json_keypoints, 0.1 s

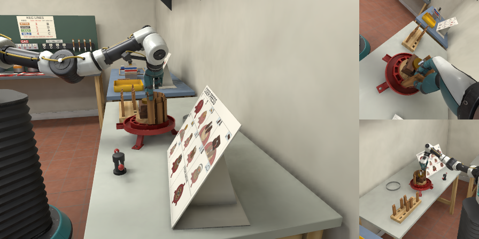R 408 -642 202, 0 1 -100, 64 77 0, 10, tips 14 34 124, 23 59 125, 6 58 125, -10 43 56, -22 42 51. Base. Camera -319 -1346 454, 75 57 -33, 61 -80 0
{"arm": {"points": [407.9, -642.9, 322.0, 398.3, -653.6, 202.0, 417.4, -630.9, 202.1], "thumb": [14.5, 33.6, 123.9], "index": [23.2, 58.6, 125.2], "middle": [6.3, 58.0, 125.5], "ring": [-10.0, 43.0, 56.2], "little": [-21.7, 41.8, 50.6]}, "base": [0.0, 0.0, 0.000]}

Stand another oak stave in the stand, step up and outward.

{"arm": {"points": [409.5, -642.4, 322.0, 402.8, -650.0, 202.0, 415.6, -634.7, 202.0], "thumb": [15.0, 44.4, 120.8], "index": [22.5, 54.1, 123.8], "middle": [5.5, 51.3, 122.1], "ring": [-10.1, 43.2, 56.1], "little": [-21.3, 41.8, 50.5]}, "base": [0.0, -0.1, 0.000]}
